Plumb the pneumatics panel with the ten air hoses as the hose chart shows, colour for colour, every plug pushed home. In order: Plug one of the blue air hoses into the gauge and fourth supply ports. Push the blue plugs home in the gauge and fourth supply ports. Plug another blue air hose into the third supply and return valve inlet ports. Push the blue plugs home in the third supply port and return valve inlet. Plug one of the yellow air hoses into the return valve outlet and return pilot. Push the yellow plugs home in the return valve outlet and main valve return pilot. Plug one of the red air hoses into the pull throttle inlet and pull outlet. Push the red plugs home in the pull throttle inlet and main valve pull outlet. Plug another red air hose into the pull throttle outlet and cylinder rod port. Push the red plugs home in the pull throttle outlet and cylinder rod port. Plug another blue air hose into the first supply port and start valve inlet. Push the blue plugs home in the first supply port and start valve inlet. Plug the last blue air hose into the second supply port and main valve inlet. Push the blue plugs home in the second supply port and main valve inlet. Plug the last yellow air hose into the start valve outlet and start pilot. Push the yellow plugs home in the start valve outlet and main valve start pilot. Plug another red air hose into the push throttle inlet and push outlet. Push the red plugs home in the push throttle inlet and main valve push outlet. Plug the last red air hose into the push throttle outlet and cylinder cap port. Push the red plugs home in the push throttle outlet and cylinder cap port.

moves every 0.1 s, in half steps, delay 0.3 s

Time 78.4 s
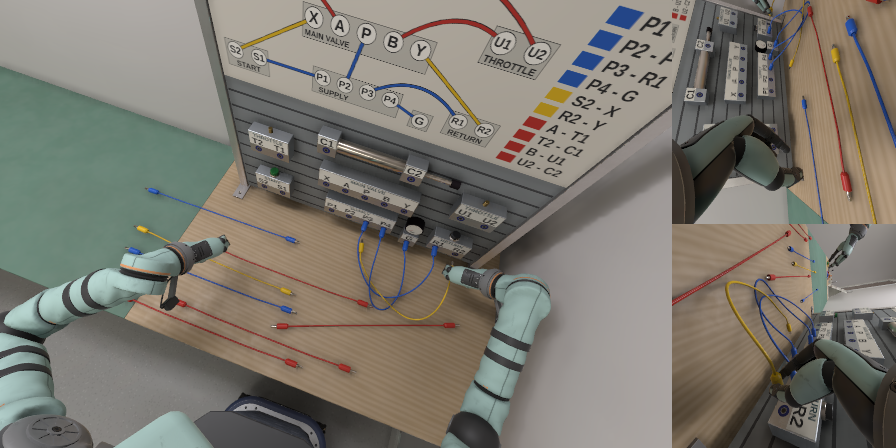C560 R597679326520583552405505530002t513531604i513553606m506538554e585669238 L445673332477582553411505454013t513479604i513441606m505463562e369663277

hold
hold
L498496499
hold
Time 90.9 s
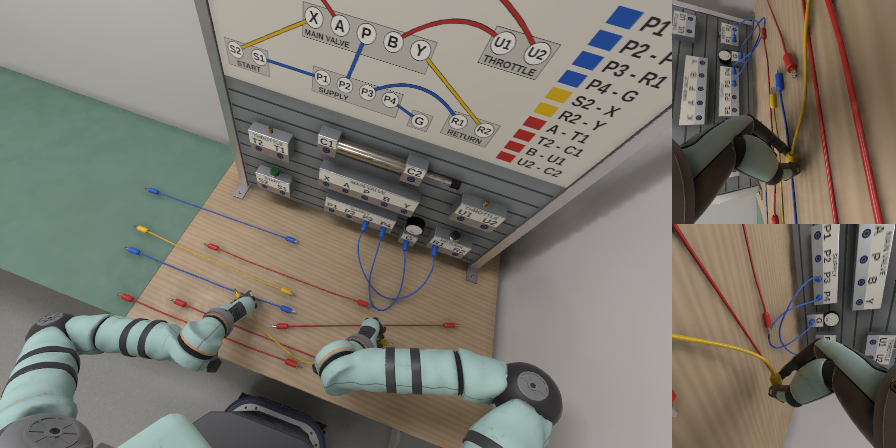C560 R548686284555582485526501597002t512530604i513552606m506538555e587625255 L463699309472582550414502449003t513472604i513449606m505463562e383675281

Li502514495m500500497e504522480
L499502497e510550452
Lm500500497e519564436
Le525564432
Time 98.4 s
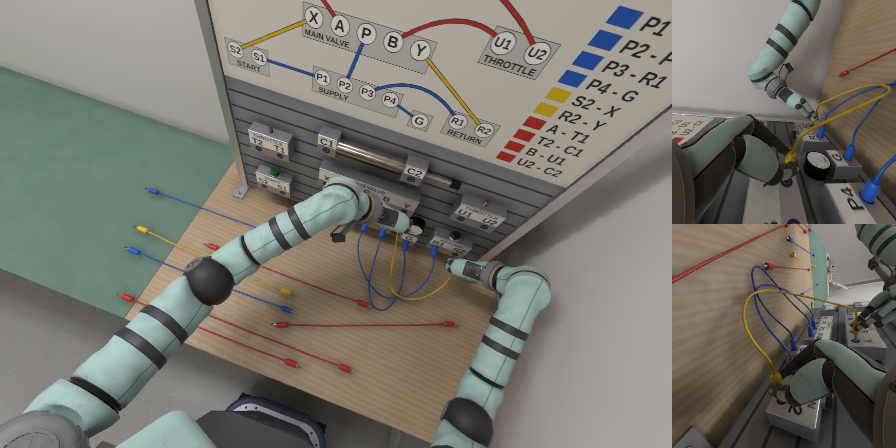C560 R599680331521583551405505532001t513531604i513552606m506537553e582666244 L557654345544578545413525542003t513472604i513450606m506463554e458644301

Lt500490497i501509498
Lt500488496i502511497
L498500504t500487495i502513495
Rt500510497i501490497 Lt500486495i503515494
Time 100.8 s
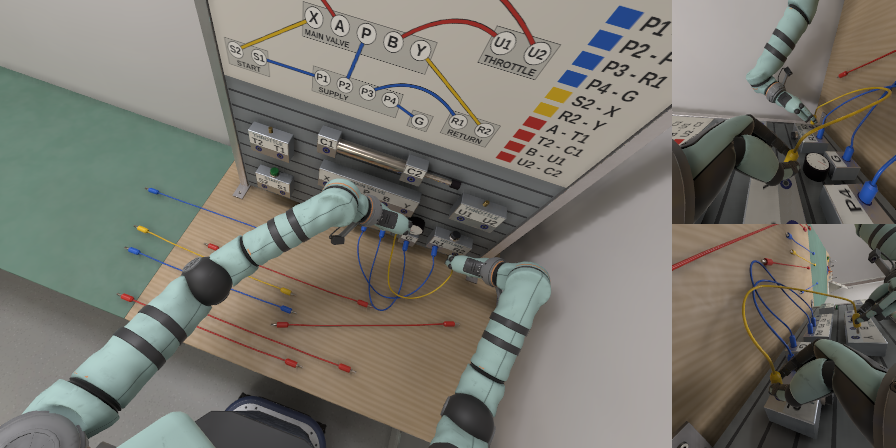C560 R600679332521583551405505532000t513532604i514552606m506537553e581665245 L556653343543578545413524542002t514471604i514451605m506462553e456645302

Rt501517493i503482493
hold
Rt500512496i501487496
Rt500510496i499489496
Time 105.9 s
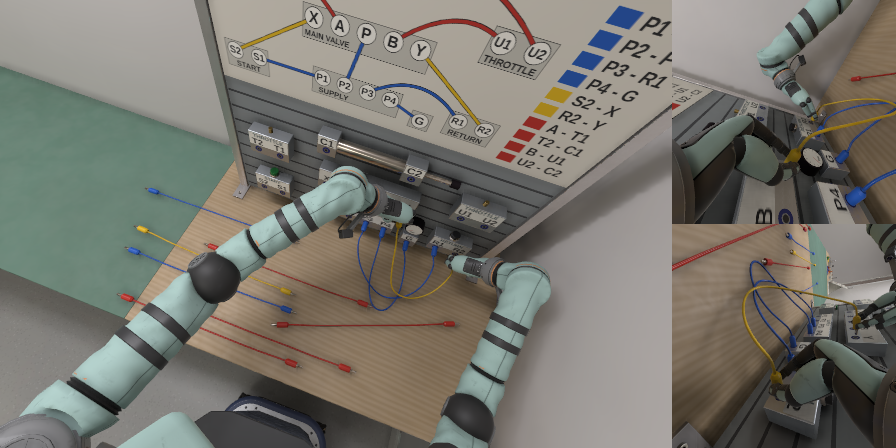C560 R600679332521583551405505532000t513531604i513552606m506537553e581665245 L557653346532589532406526523002t513472604i513450606m505463553e462637301

L497498503t500490497i502510497m500499500
Rt500512496i503487496 L497498503t499488496i502511496
Rt499507498i501491498 Lt499487496i502513496
Lt499485495i502515495
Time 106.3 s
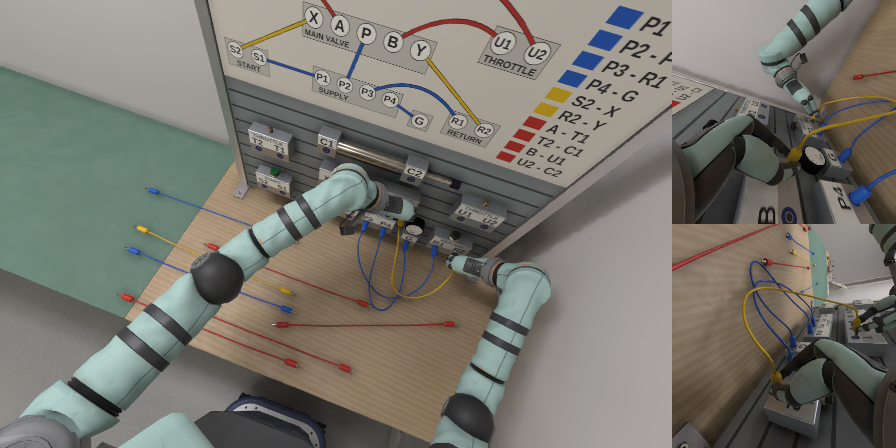C560 R600679332521583551405505532001t513531604i513552606m506537553e581665245 L557653347533589532406526523002t514472604i513450606m505463553e464635300

Ri501491497 Lt499483493i502517493
R500498504t500510496i502489496 L497498507t499483493i503519492
R504498511t500513496i502488496 L499498513
R503498512t501514495i502487496 L498500514m500500499
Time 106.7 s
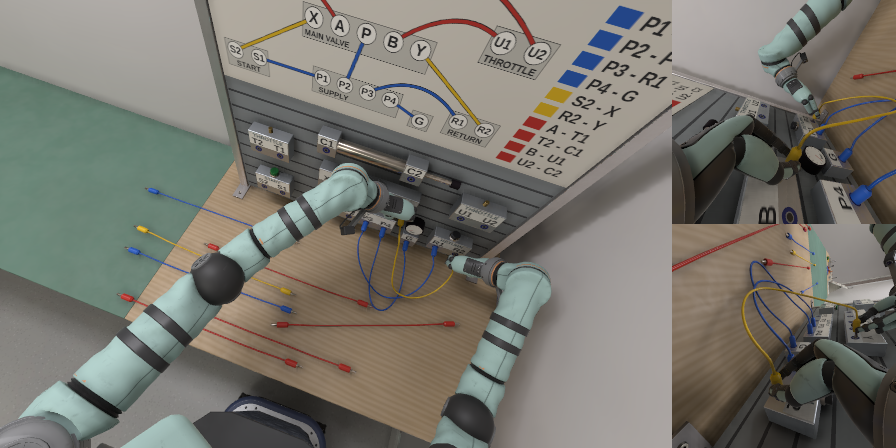C560 R600679332521583551405505532002t512530604i513552606m506537553e581665245 L557653347533589532406526523002t515471604i513450606m505462553e464635300

R503500512t500516494i502485495 L497502516
R502500512t500517493i502483493
Rt500517493i503481493
R500498504500500500500
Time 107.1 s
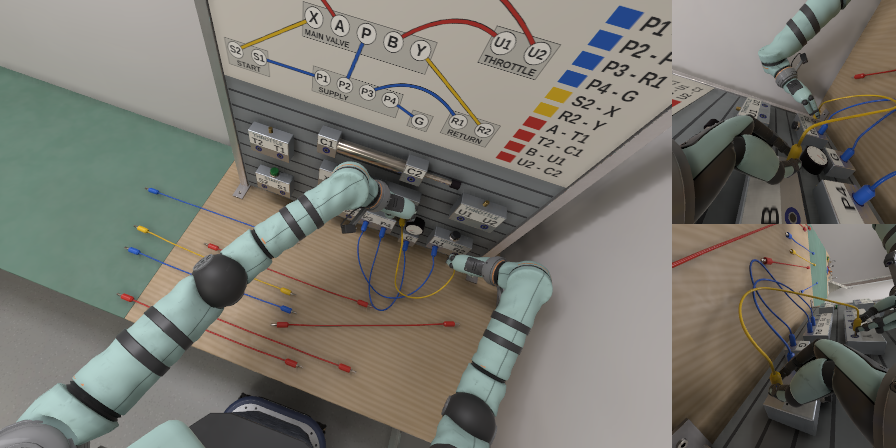C560 R600679333521583551405505531001t513531604i514552606m506537553e581663247 L558652349533589532406526524001t516470604i515450606m505462553e467632298

R500498504
Lt496484494
hold
L492500499
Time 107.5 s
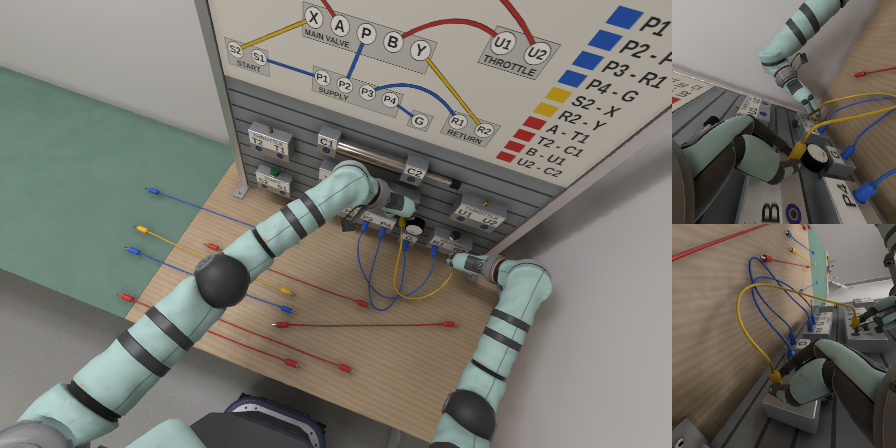C560 R601679334521583551405505531000t514532604i517552606m506537553e581662247 L558653349533589531406526523001t517470604i515450606m505462552e467631298

L490500493
L492500494
hold
hold
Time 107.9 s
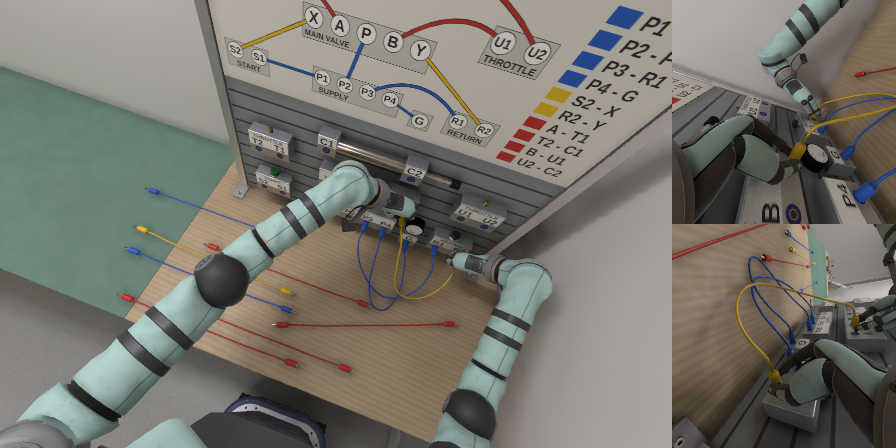C560 R601679334521583551405505532000t514532604i518552606m506537553e581662247 L557653349533589532406526523002t513471604i515450606m505462552e465634299

Lt503489496i500513495
Lt504493498i499508497
Rt500516493 L494498493503498503500t504495499i499506498m500500501
L488500482508494506500t502500501i500501500
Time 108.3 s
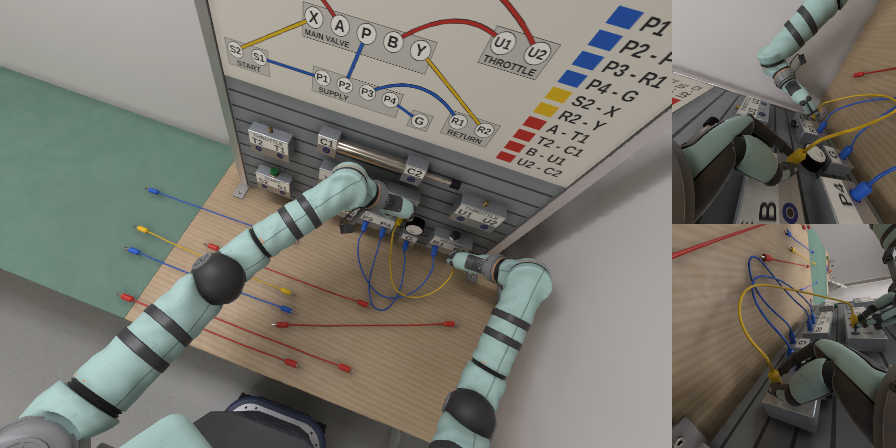C560 R601679334521584551405505532000t514532604i518552606m506537553e581662247 L557653348533589532406526523001t509470603i515452606m505462552e464634300

L479504473516488509500m500501502
L467512466521482511500t501500502i500501501m500501510
L458522467524478510500m500501509
L450532474522474510500t501498501
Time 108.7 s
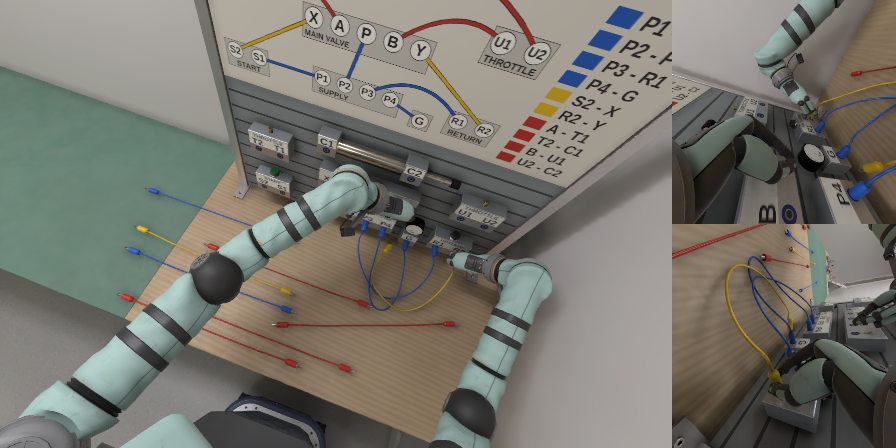C560 R601679334521584551405505531000t515532604i518552606m506537553e581662247 L555654345527588539404520520000t512467603i514457604m505462553e459639302

Rt501516494i499481492 L444540483516470509500t501498500e455534509
L454534491510476507500t501494498i501506498m500500499
Lt502491497i502510497m500500497
Lt501496499i501505499
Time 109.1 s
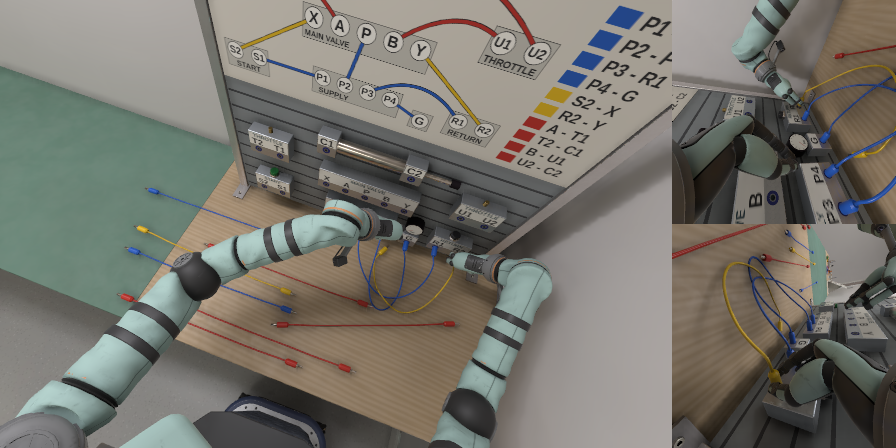C560 R601679334521584551405505531000t515532604i518552606m506537553e581663247 L544661340511581557401511503000t512467605i514456606m505463562e448648305

L498498499m500500497
L498498499500498500500t501496499m500500497
Lm500500498
Li500502499m501500500
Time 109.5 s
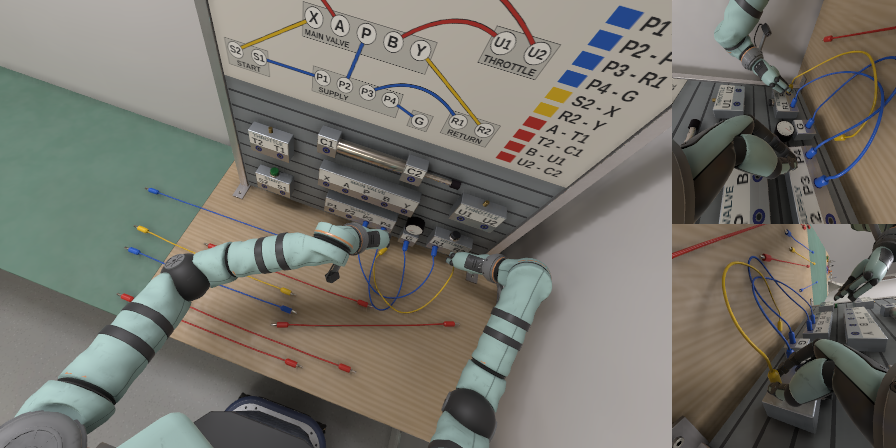C560 R601679335521583551405505531000t515532604i518551606m506537553e581663247 L542663340507580559401510499000t512466605i515458605m505463559e446649305

R498496499t502517493 Lm500500501
Lt501496499i500501500m500500502
R498498499 Lt501497499i500499500m500500502
Lt501496499i501500500m500500503
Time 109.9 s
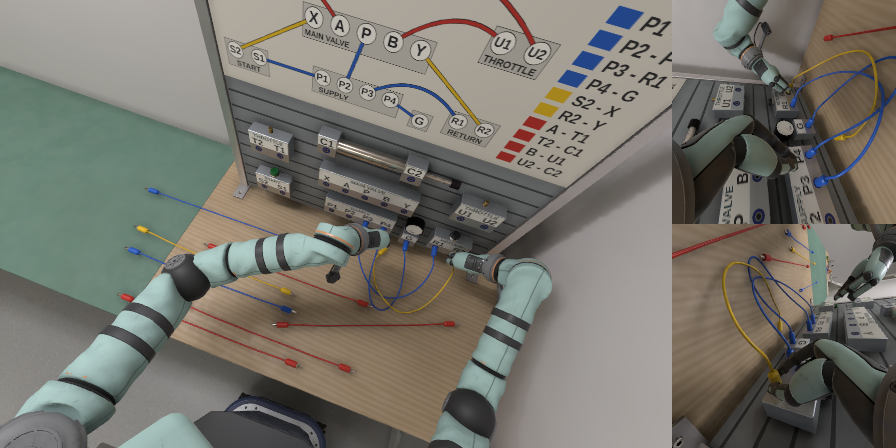C560 R601679335521584551405505531000t515532604i518551606m506537553e581663247 L542663340507580559401510498000t512467605i515459605m506463558e446649305

Lt501494498i501502499m500500501
Lt501496499i500501500
hold
hold
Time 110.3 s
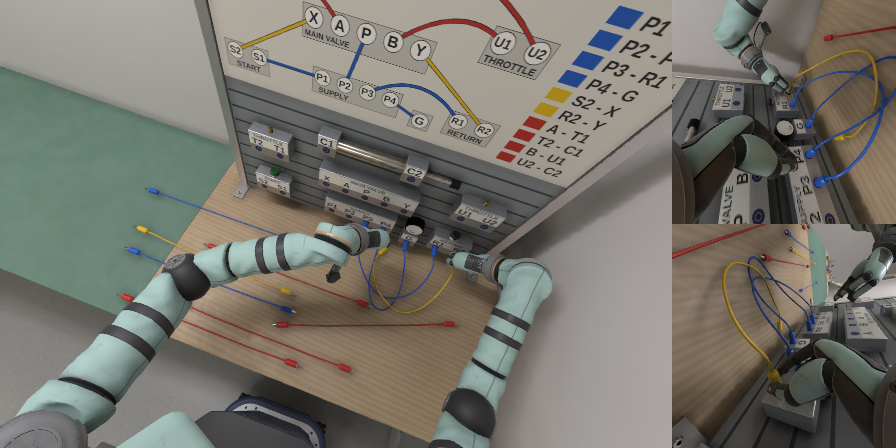C560 R601679335521583551405505531000t516532604i518551606m506537553e581663247 L542663340507580559401510498000t512467605i515458605m505463560e446649305

Lt501494498i500503498m500500499
Rt501509497i498488496 L495496496500496500500t501496499i501502499
Rt500501500i500499500 L489492491497486501500t501503499i500495500m500500501
Rt500499500i501501500 L471492485493476501500t501511500i499485502m500500502
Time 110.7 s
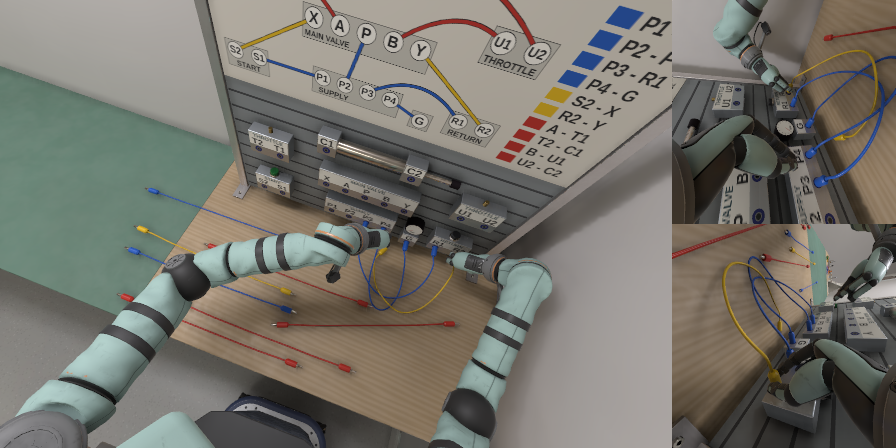C560 R601679335521583551405505531000t516532604i518551606m506537553e581663247 L542663340507580559401510498000t512466605i515457605m505463560e446649305

Rt500498500i501501500 L445492481490466502500t501513500i499482501m500500503
R497498497t500498500i500501500 L418496482491464505500i498486500
R493500491t500497500i500502500 L399504487494470504500t500505500
R494500489i501502499 L390512492496478505500i499498499
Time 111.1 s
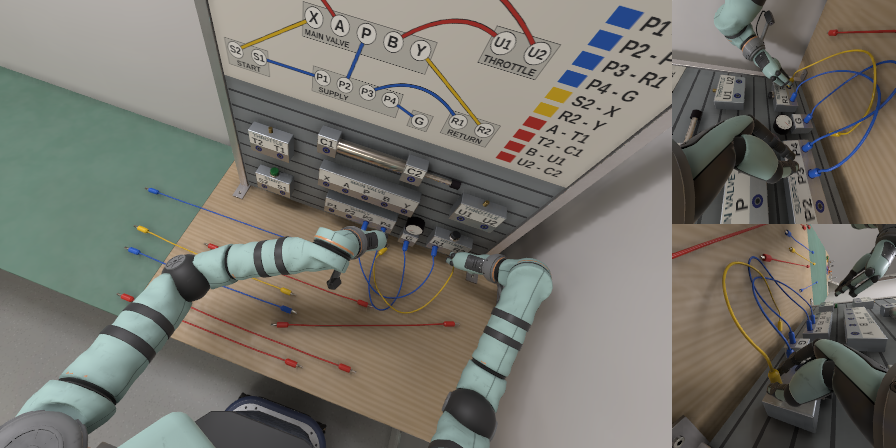C560 R601679335521584551405505531003t515530604i518554607m506537553e581663247 L535662337496583556402508480006t512474605i514448608m505463561e445651305

Rt500497500i500501499m500500501 L389516494498484506500
R497496497t498504500i495495499m499499510 L390516492498486506500
Rt497504500i494497499 L390518492498488504500
Ri496496499 L390520492500490504500
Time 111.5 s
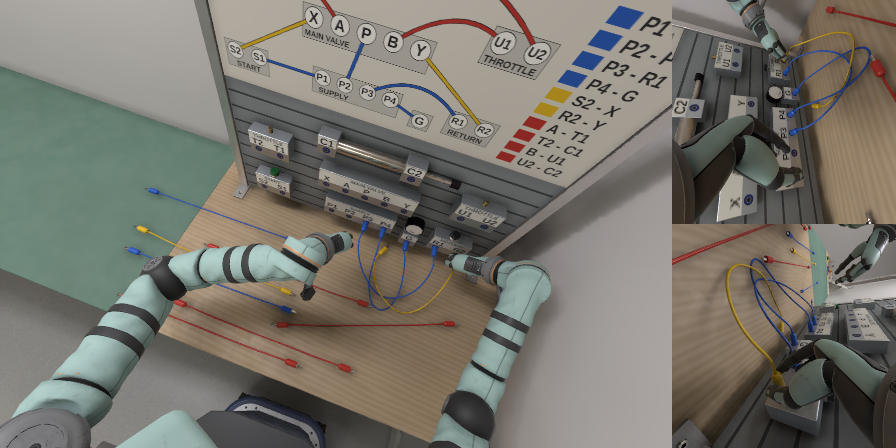C560 R600680333521583551405505531007t515527604i519556606m506537553e582664246 L512665335485584551407505463014t512479605i513442606m505463563e429657306

Ri499501500 L389520489499490506500t500499500
Rt500503499i500494499m500501500 L389520485499492506500
Rt501508497i501489497m500500498 L390522483500492504500
Rt501512495i502485495m500500497 L392522482500492504500
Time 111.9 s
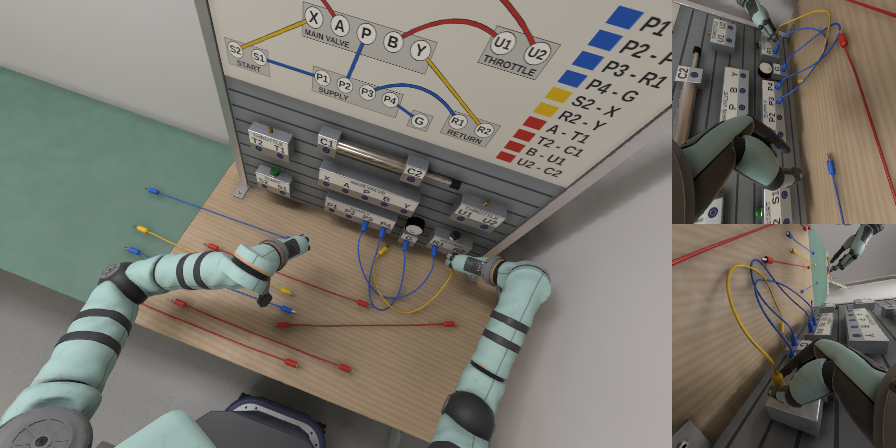C560 R600680333521584551405505531003t513530604i513554605m505536563e582664246 L488669333479584550410503456014t512479605i513442606m505463563e409661302

L393520480500492504500
Rt501512496m500500497 L405518478500490504500
L427514482500492504500
Rm500500497 L455508489500494504500
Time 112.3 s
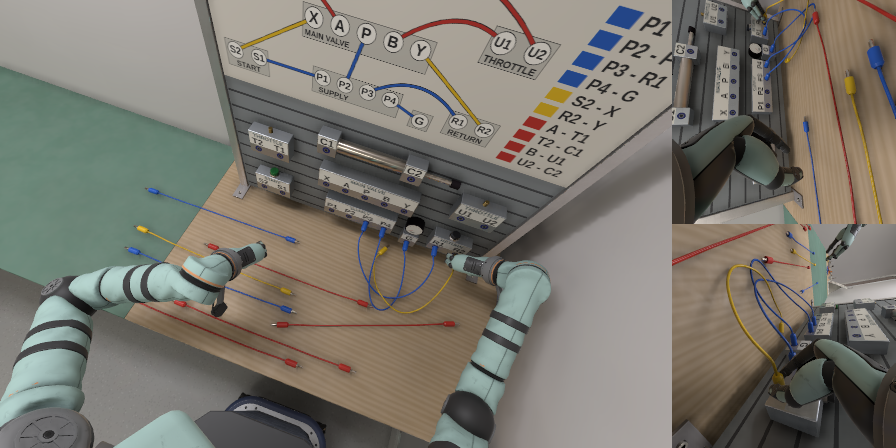C560 R600680333521584551405505531001t513531604i513551605m505537560e582664246 L464674330474583550413502451013t513479605i513442606m505463563e385661293

L481502494
hold
Rm500500498 L499498497
hold
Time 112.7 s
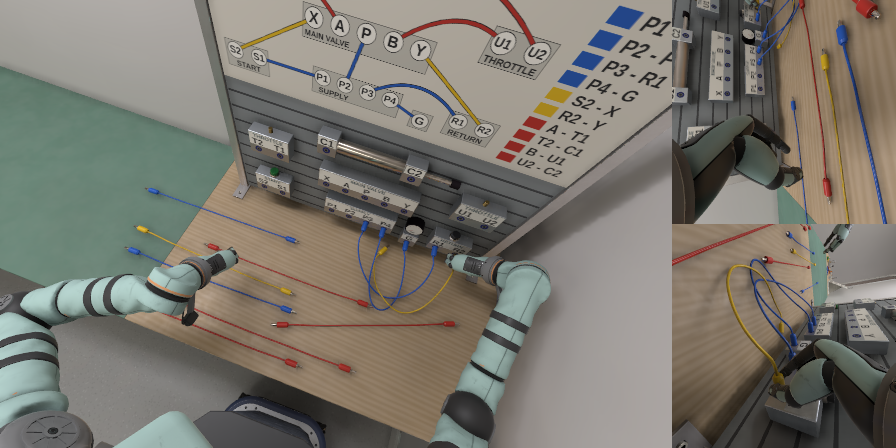C560 R600680333521584551405505531001t513531604i513551605m505537557e582664246 L453676327470582549415500447013t513479605i513442606m505463563e375659287

hold
Rm500500498
R502496496 L501496498
hold
Rm500501499 L501498498
hold
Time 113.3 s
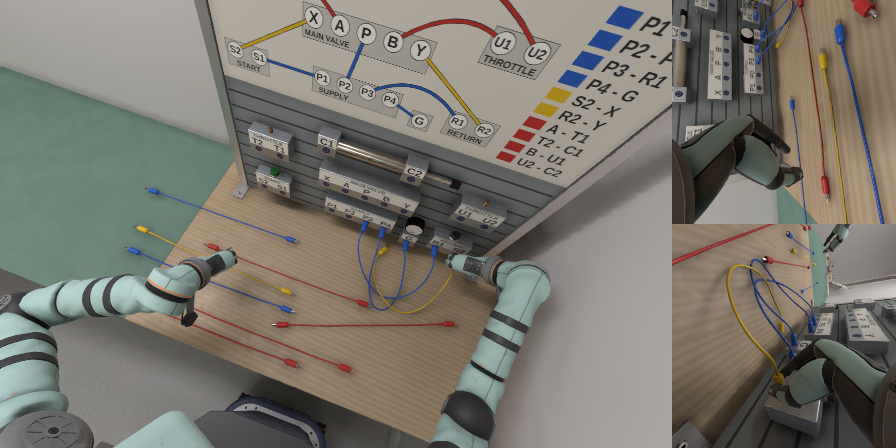C560 R600680333521584551405505531001t513531604i513552605m505537554e582664246 L453676327470582548415500447013t513479605i513442606m505463563e376659287

hold
hold
R498496490
R495496482t501513495i503486495
R492496473
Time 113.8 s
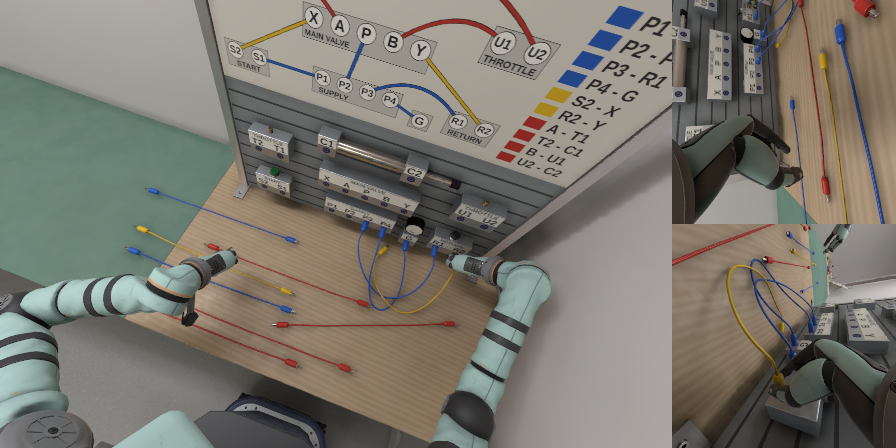C560 R600680333521584551405505531001t513531604i513552605m505538553e582664246 L453677327470582548415500447013t513479605i513442606m505463563e376659287

R489496465
R490496472
R493498482
R496498489
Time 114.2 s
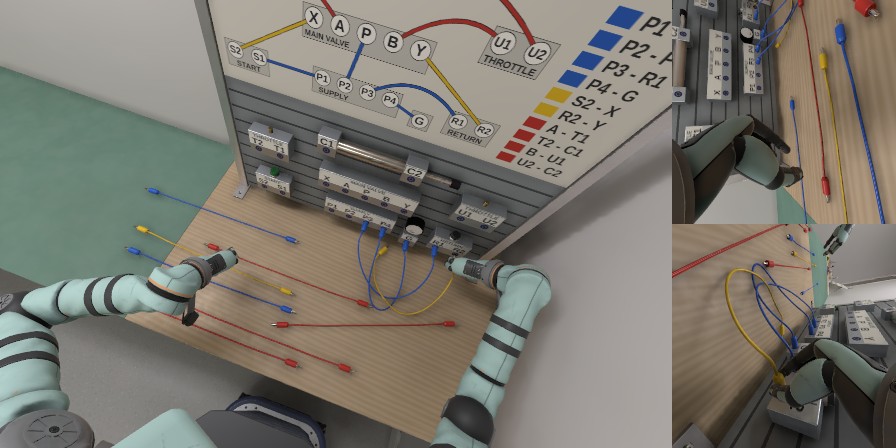C560 R599680329521583551405505532001t512532604i515552605m505538553e582668241 L453677327470582548415500447013t513479605i513442606m505463563e376659287

hold
hold
hold
R498476499
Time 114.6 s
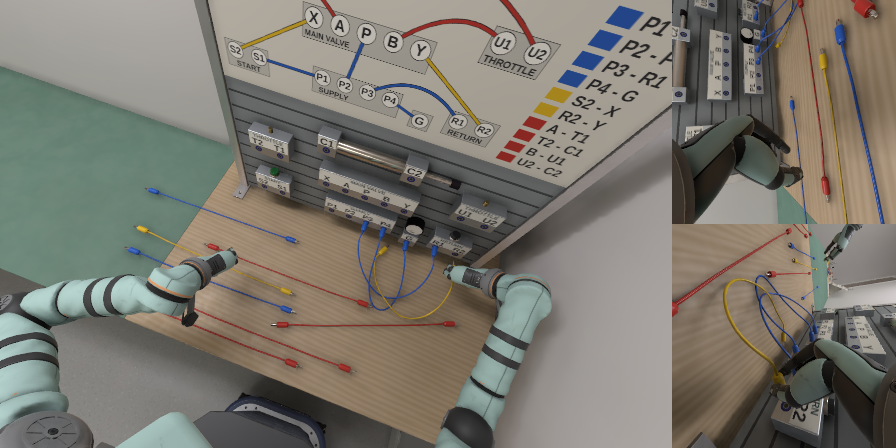C560 R598680326521583551405505532000t512532604i515552605m505538553e583670239 L453677327470582548415500447013t513479605i513442606m505463563e376659287

R492452499503500499500
R477430492509500495500t503512496
R462414482515500491500e504500495
R451406472519500491500e503504493
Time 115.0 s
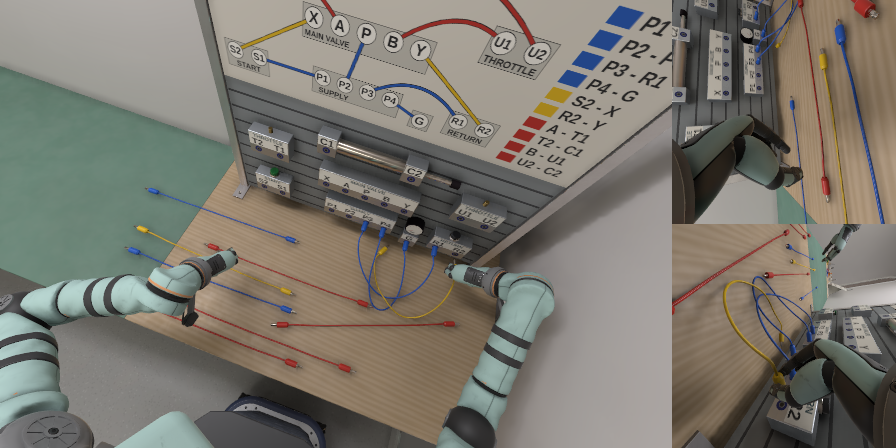C560 R597675326521583552405505532000t512532604i515552605m505538553e584668240 L453677327470582548415500447013t513479605i513442606m505463563e376659287

R445406470522500490500e506502492
R444408469522500490500e509494495
R444408467520498489500t502511496i500487495e508488501
R444408467520498489500
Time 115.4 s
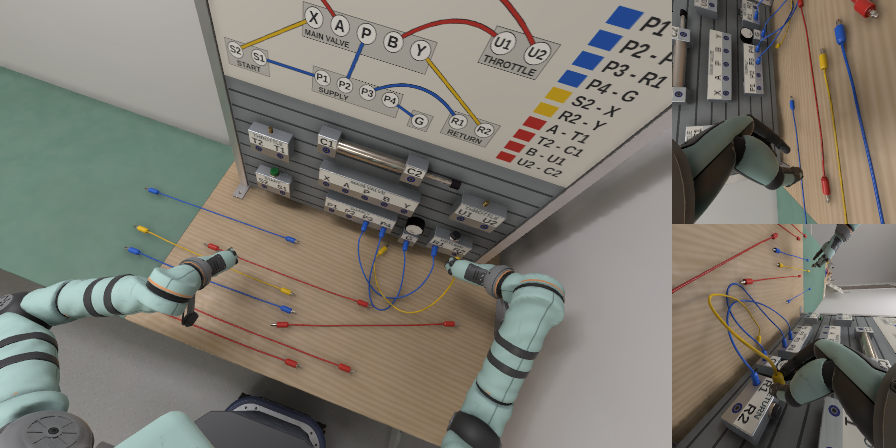C560 R588655322528573562406508533001t513532604i515552605m505538553e585669238 L453677327470582548415500447013t513479605i513442606m505463563e376659287

R444408469522500490500
R444408469522500490500e508468517
R445408470520500489500e508462523
R441408475520502489500e507450529
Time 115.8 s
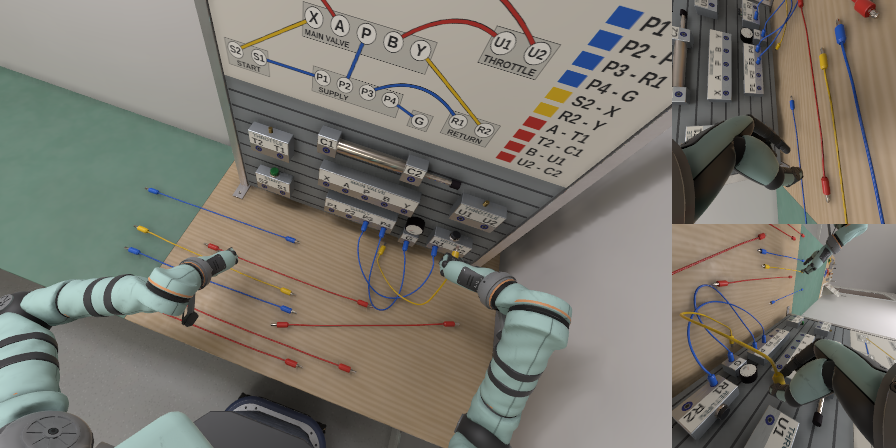C560 R574633314535558574407511535001t513531604i513551605m505538553e588664238 L453677327470582548415500447013t513479605i513442606m505463563e376659287

R440410478518504488500e505440533
R437410484516508487500e499428539
R435410489516510487500e493418543
R434408491517510486500e485412544
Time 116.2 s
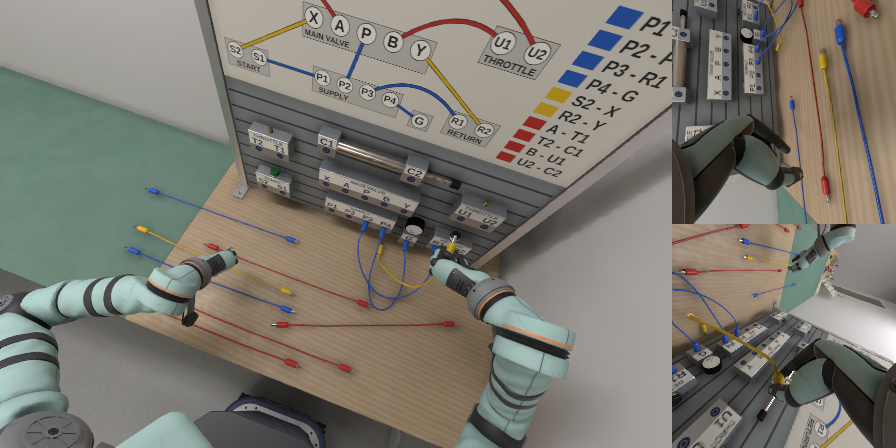C560 R561613310542543580409515540001t514531604i513551605m505538553e590653244 L453677327470582548415500447013t513479605i513442606m505463563e376659287

R434412491516512487500e479408543
R433418499516512489500e467412542
R434428513512510492500e453424543
R432450536505510498500e437448549
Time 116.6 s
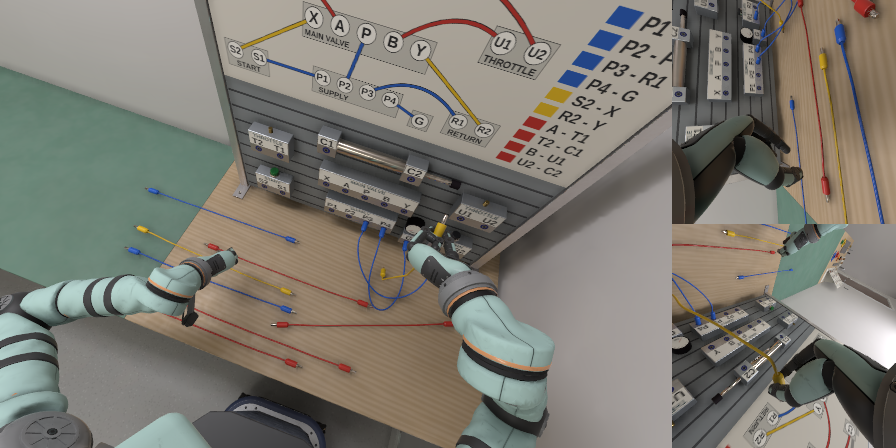C560 R549595308552530580415518549001t514531604i513551605m505538553e588632253 L453677327470582548415500447013t513479605i513442606m505463563e376659287

R428476560500508504500
R426488575499508508500
R427490579496508509500
R427492579496508509500
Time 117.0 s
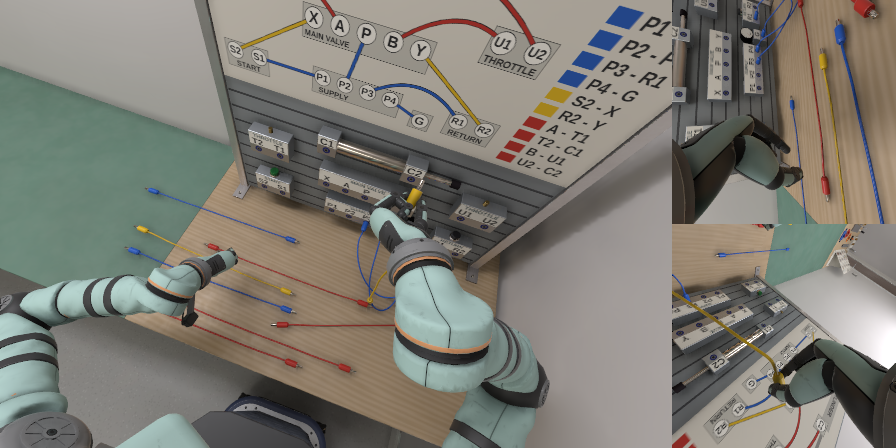C560 R534584317560526576420518557001t514531604i513551605m505538553e575618264 L453677327470582548415500447013t513479605i513442606m505463563e376659287

R429494578498508510500
R436496573498508510500
R452504562500510511500
R493526527505518513500
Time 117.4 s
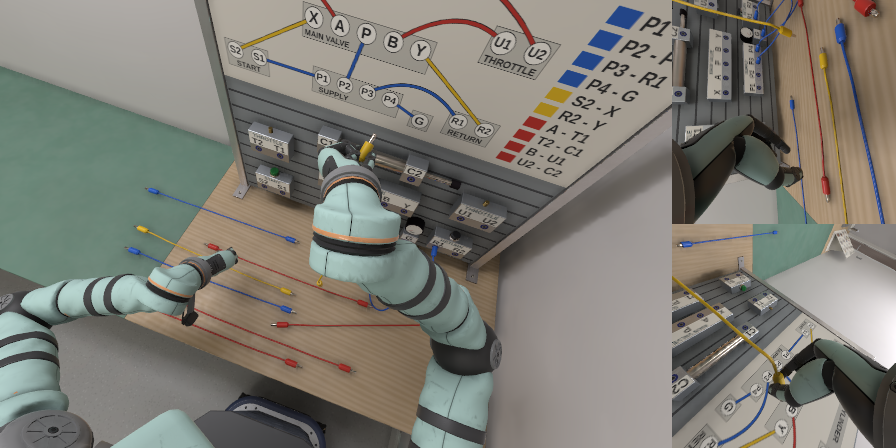C560 R517583335564533570424514563001t514531604i513551605m505538553e556612271 L453677327470582548415500447013t513479605i513442606m505463563e376659287

R534546493512524514500t500512496
R564558473513528514500
R575564463513532516500
R577566459512536518500e536586492
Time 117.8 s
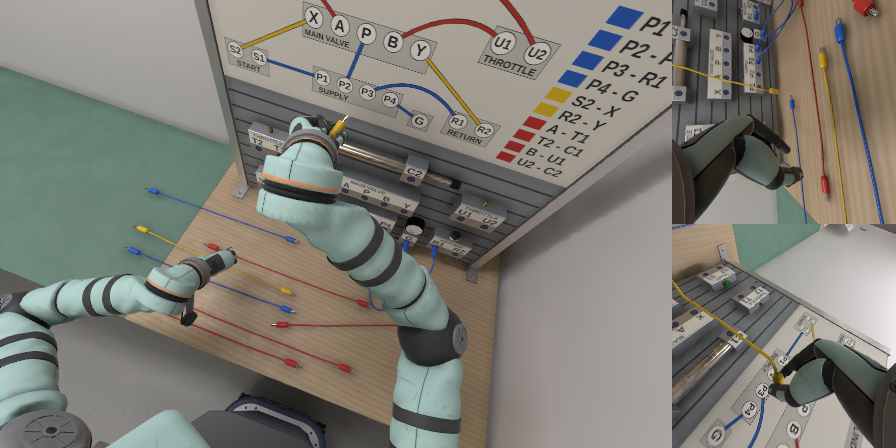C560 R514588342570537562432506573001t514531604i513551605m505538553e550614273 L453677327470582548415500447013t513479605i513442606m505463563e376659287

R575566458513536516500
R577566459513536516500
R578566460513536516500
R579566458513538516500
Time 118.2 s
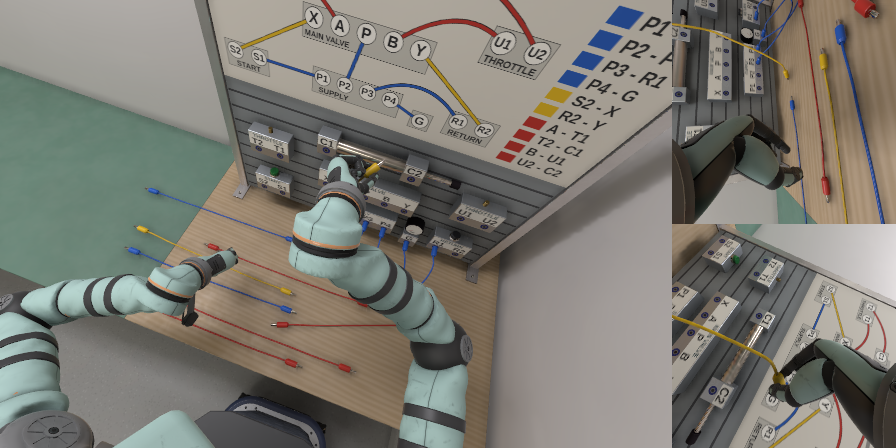C560 R533604332579541545456488589001t513531604i513551605m505538553e559632271 L453677327470582548415500447013t513479605i513442606m505463563e376659287

R579566458513536516500
R577568459508534517500e526572461
R576570461504530517500
R573574462497524518500
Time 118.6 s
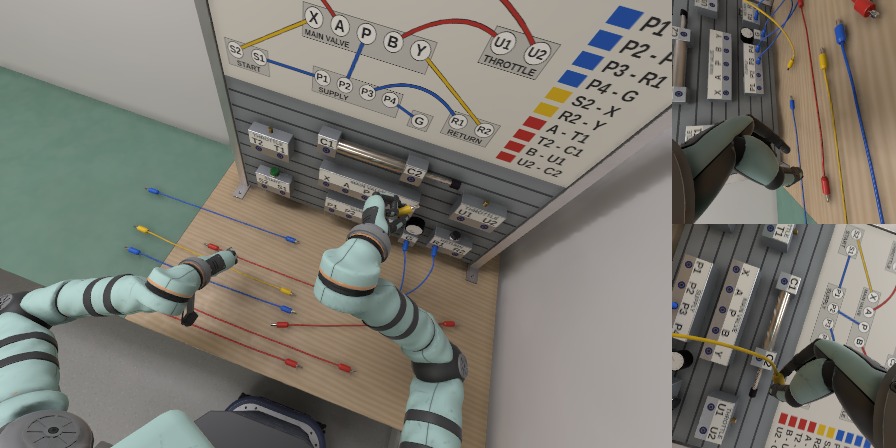C560 R550619323583548529482474595001t513531604i513551605m505538553e565650265 L453677327470582548415500447013t513479605i513442606m505463563e376659287

R570580465491518520500
R569580467488516519500e525554448
R569580467488516519500e528546445
R567580466487514520500e529540443
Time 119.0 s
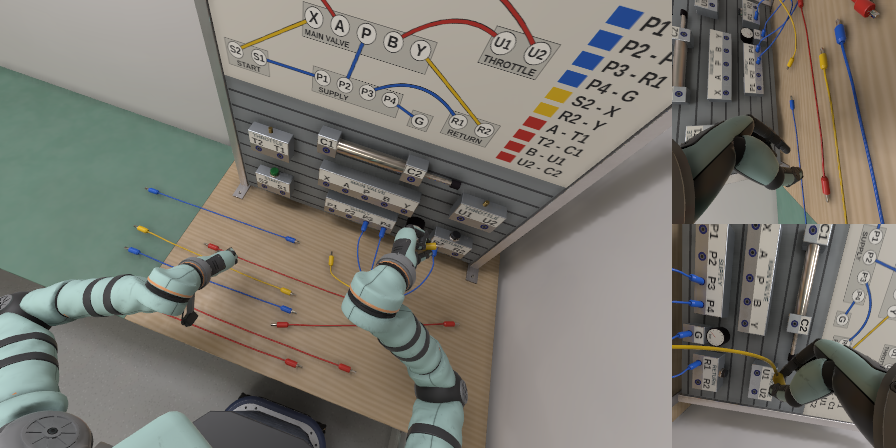C560 R564634316580558516500474597001t513531604i513551605m505538553e570664255 L453677327470582548415500447013t513479605i513442606m505463563e376659287

R566578468487512520500
R566578468487514520500
R562572468488514519500
R537544481493508512500
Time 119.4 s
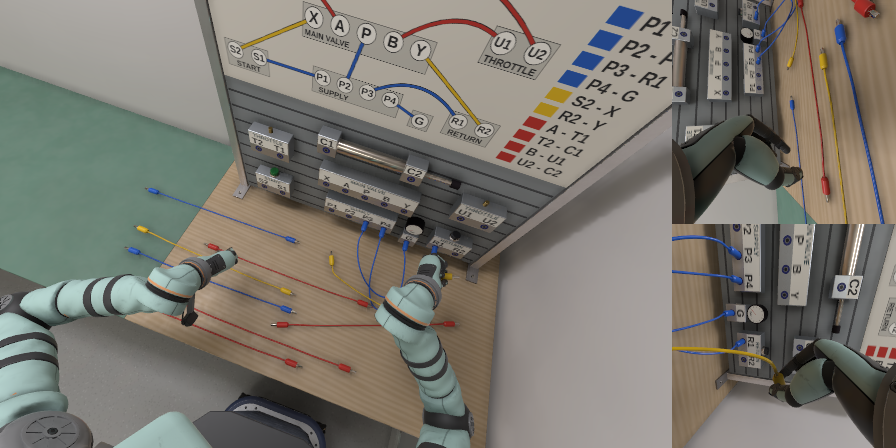C560 R578653309571570502513485598001t513531604i513551605m505538553e577674242 L453677327470582548415500447013t513479605i513442606m505463563e376659287

R510512491498502504500
R499498497
hold
R503500497499500502500
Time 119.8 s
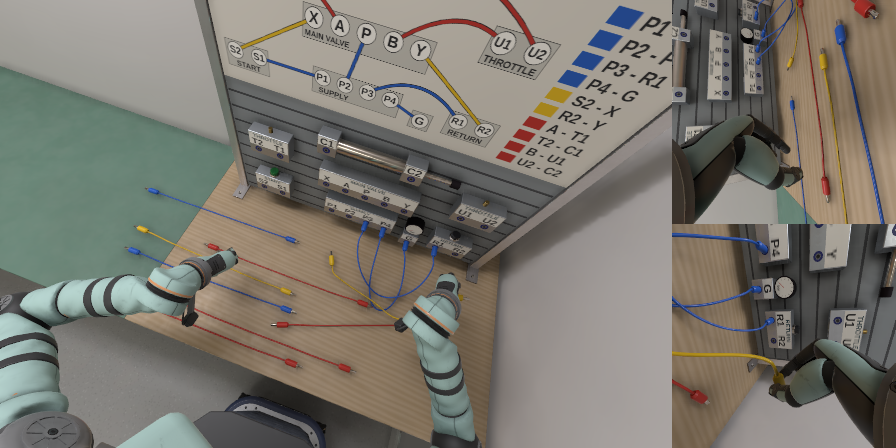C560 R587664304564577493520492598001t513531604i513551605m505538553e580678234 L453677327470582548415500447013t513479605i513442606m505463563e376659287

R526530485494506508500e517502475
R548558475492510514500
R545554476492508514500
R527536483496506509500
